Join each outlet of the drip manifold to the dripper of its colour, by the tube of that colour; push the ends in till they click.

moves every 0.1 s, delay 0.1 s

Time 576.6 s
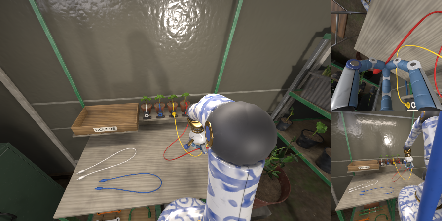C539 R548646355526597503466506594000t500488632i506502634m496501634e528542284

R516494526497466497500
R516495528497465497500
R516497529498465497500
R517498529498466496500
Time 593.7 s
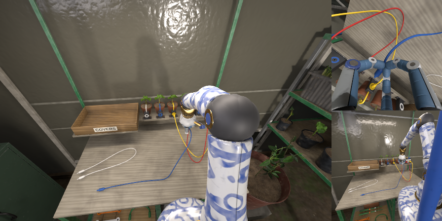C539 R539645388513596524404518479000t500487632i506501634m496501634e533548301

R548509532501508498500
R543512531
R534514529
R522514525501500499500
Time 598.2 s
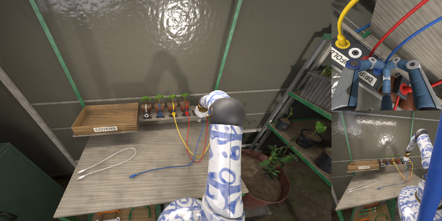C539 R562653424512584553403522488000t500487633i506501634m497501634e543563320

R498500515i469484463
R496501514
R494500514
R493498514
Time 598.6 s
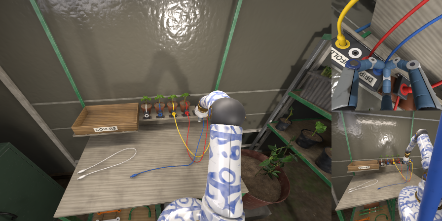C539 R562653425513583554403522488000t500487633i506501633m497501634e543563321

R495498514
R497498514
R498498511
R498497507
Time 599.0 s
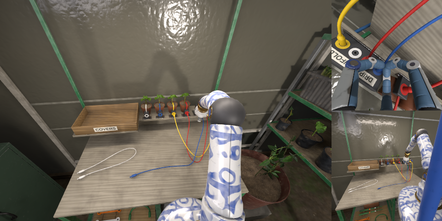C539 R562653424512584554403522488000t500487633i506501633m497501634e543562320

R499497503
R499496500
R499496500
hold
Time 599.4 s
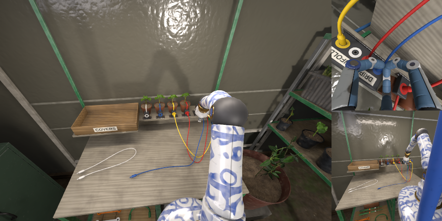C539 R562652423512583554403522487000t500487633i506501633m497501634e544561318

hold
R498498507
R497499512
R497500514
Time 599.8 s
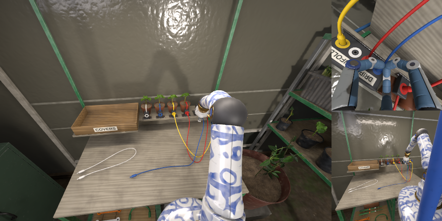C539 R562653424512584553403522487000t500487633i506501633m497501634e543562320

R497502515
R496502516
R497503516
R498502517t500523480
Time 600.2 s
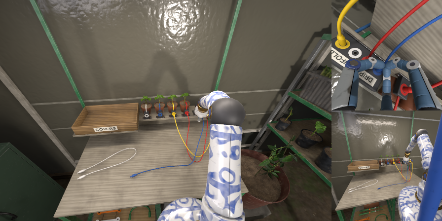C539 R562653425513583554403522488000t500487633i506501633m497501633e543563321

R500501518
R500499518m529483463
R500497518
R497495518
R495494518
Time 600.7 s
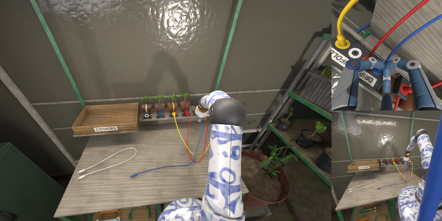C539 R562653425512584553403522488000t500487633i506501633m497502633e544563321

R493494517
R491495517
R491498517
R492500517
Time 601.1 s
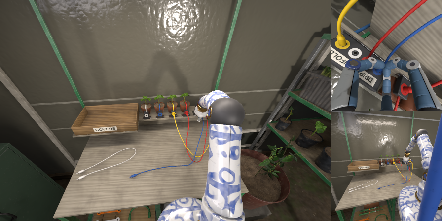C539 R561653425513584553403522489000t500486633i506501633m497501633e542563321

R494500517
R497500517
R498499513
R498497508
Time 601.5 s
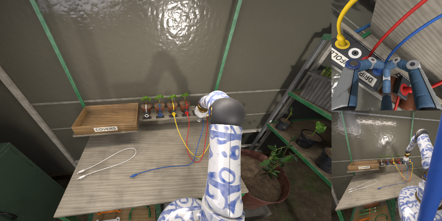C539 R562653425513583554403522488000t500486633i506500633m497501633e543563321

R498496505
R499496502
R499496502
hold
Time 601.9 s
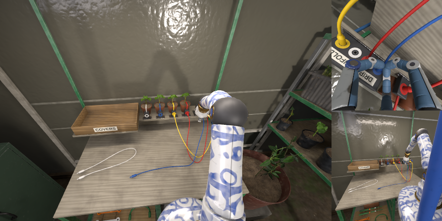C539 R562653423512583554403522487000t500486633i506501633m497501634e544561318

hold
R499497502
R499497501
R500497499
R500497498
R500498498
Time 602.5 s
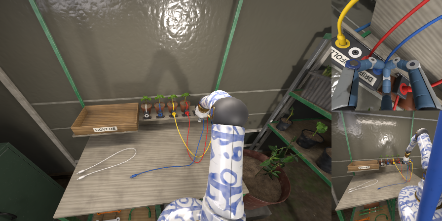C539 R562652423512583554403522487000t500487633i506500633m497501634e544561317

Rt500522481i470485466m528484465
hold
Rt500523479i469485463m529484462
hold
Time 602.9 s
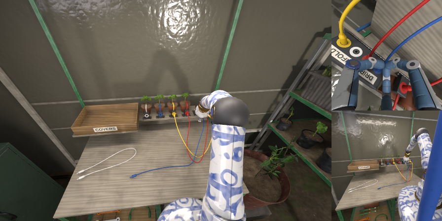C539 R562652423512583554403522487000t500486633i506500633m497501634e544561317

R500500499t500520483i472487469m526486468
R500500500t500509492i488496486m510495486
R500500501t500493499i510509497m487508497
Rt500486500i518513500m479513500
R500498498t500483501i521514501m478513501
R501498495t500489501i514508502m487508502
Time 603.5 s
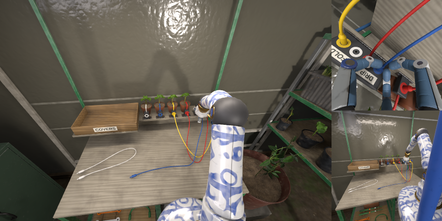C539 R562652423512583554403522487031t500475632i519511632m481511632e544561317

R501498491t500497500i505503500
R501496487
R502491485i499499500
R502486484t500501500
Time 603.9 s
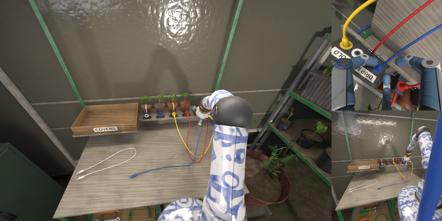C539 R563650418512583554403523487041t500471632i525514632m476514633e544557313

R499484481
R494486476499499500500
R484489470498497501500
R473492465497495502500
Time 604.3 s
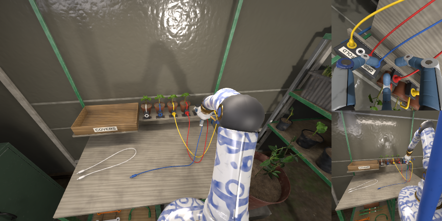C539 R559644407511584554404522485040t500472632i524514632m476514633e543550303

R464496463495494502500
R457500462494492502500
R453504463494491503500
R452506464493490503500
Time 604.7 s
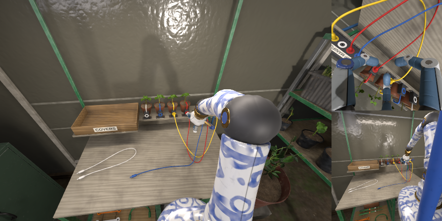C539 R541643391502587549405518473040t500472632i524514632m476514633e539544292

R451507466492489502500
R451509468492489502500
R450511468492488502500
R450512469491488502500
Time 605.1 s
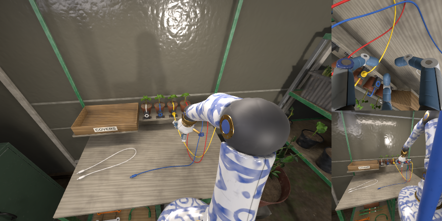C539 R520647376493592539411512456040t500472632i524514632m476514633e535542286

R450513470491488502500
R450514471492488502500
R451516471492488501500
R451518472492489500500
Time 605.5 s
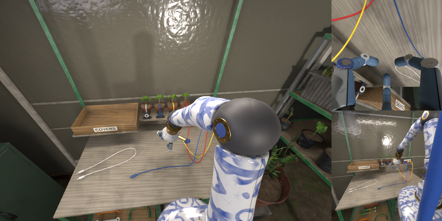C539 R498654363486596526420504440040t500472632i524514632m476514633e531543288

R451519473492489500500
R452521473492489500500e482508517
R453524473493490500500
R453526475494491500500
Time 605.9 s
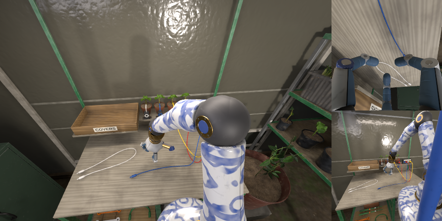C539 R476663351484598513430498428040t500472632i524514632m476514633e523546296

R456530477495491499500
R460534479495492499500
R467535482496495500500
R477533488
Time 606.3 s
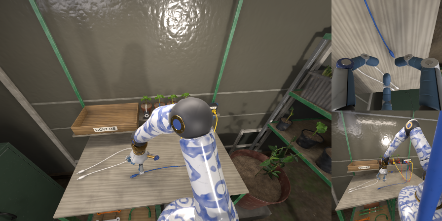C539 R459678341484599503439493421040t500472632i524514632m476514633e512555306

R487527493500499501500
R495519497
R499512499
hold
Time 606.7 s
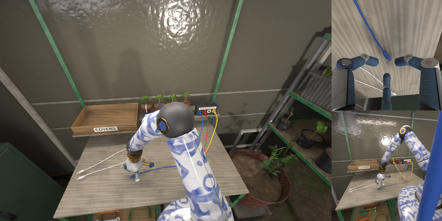C539 R455687339484599503439492421040t500472632i524514632m476514633e506560310

R500500500
hold
hold
R501513506500499500500t500505500i496498500m504497500
R502525511
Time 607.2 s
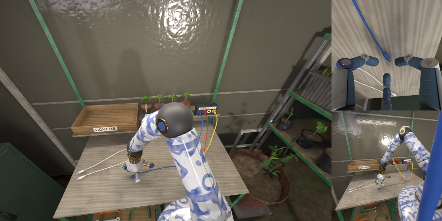C539 R455688340483599503440492421040t500472632i524514632m476514633e505562312

R502529511500499499500m504497500
R502525507t500503500i496498500m504498500
R501518503t500503500m504498500
R500510502t500503500i496498500m504498500
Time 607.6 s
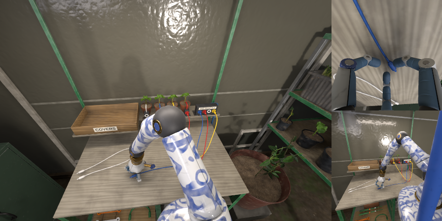C539 R456700343484599503441493420029t500478633i519511632m481511633e502569318

R500505500t500503500i496498500m504498500
Rt500503500i496498500m504498500
R501501500t500504500i496498500m504498500
Rt500504500i496498500m504498500
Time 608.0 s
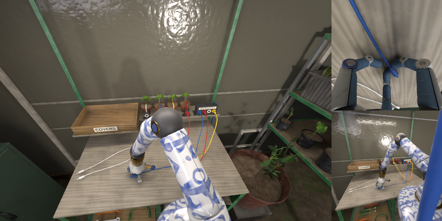C539 R456702344484599503440493420019t500481633i515509632m485509633e501570318

R500501500t500504500i496497500m504497500
Rt500504500i501500500m501500500
Rt500504500
R500501500t500504500m500501499
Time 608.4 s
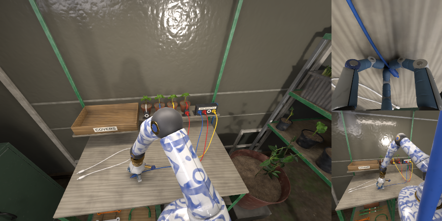C539 R456702344484599503440493420013t500486632i513507632m487507633e501570318

Rt500504501
Rt500504501
Rt500504500
Rt500505500
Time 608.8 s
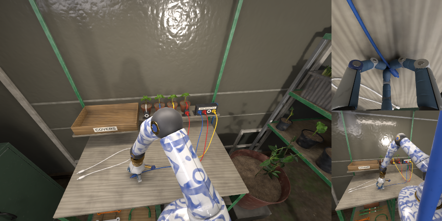C539 R456702344484599503440493420011t500491633i514508632m487507633e501570318

Rt500505500
Rt500505500
Rt500505500i501500501
Rt500507495i491494495m510495494
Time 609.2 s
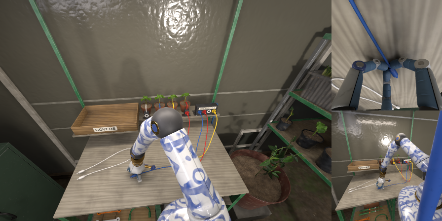C539 R456702344484599503440493420008t500496633i514509632m487507632e501570318

Rt500513488i482489486m519489485
Rt500518483i476485478m524486478
R500497500t500516485i479486481m520489482
R500494500t500512490i484489487m515491487
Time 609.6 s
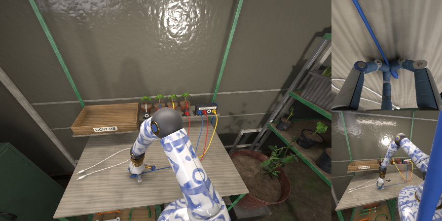C539 R456702344484599503440493420000t500499631i510508630m492505630e501570318

R500490500t500508494i489491492m511494492
R500486500t500507495i490492494m509495494
R500481500
R500477500t500508494m510495493
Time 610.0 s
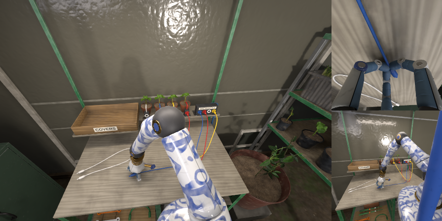C539 R456697344484599503440493420001t500499632i511508631m491504631e503566316

R500472500t500509493i489492492m511495492
R500470500m511494492
R500480500t500510492i487491490m513493490
Rt500512490i484489488m515492488
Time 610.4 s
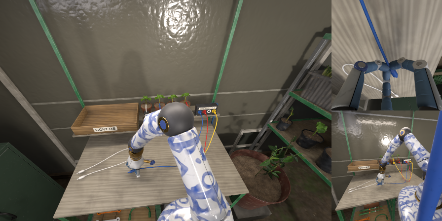C539 R455685344484599503441493420001t500499632i511508631m491504631e508560311

Ri484489487m515492487
Rt500513489m516492486
Ri483489486m516491486
R500498500t500515487i481487483m519490483
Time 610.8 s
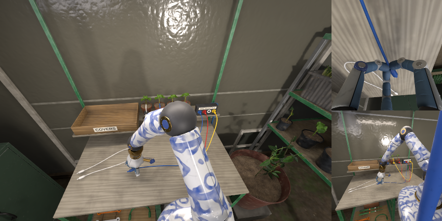C539 R456685344484599503441493420000t500499632i511508631m491504631e508560311

R501489500t500517485i479486481m520489481
R502478501500501500500t500517484i478486479m521488479
R503467503499506501500e511484484
R506461507498514501500
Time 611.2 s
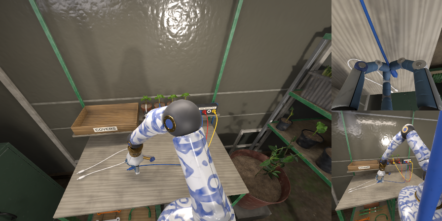C539 R456676344484599503438492422000t500499632i510508631m492505631e511556307

R511457511496522502500t500518484i477485478m522487478
R515457515496528503500t500520481i475483474m524486474
R518462519496531503500t500521479i474483472m526486471
R520468522496532503500
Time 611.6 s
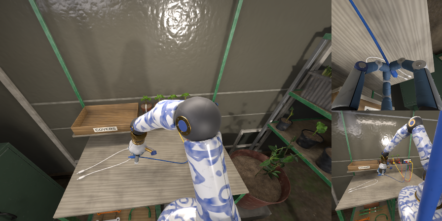C539 R463658351481598505413486453000t500500631i510508631m492505631e518549298

R523474525497532504500t500520480m526485472
R524478527497533504500
R525482528498533504500
R525486530499533505500
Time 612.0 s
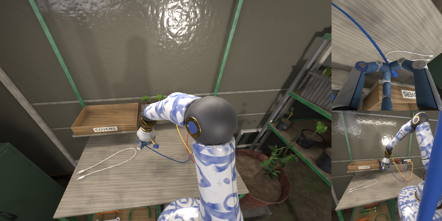C539 R473648362479597510402479501000t500500631i510508631m492505631e522546295

R526491531499533505500
R526495534500532505500
R526499536501532505500
R526503538502531504500t500519482i475483475m524486474
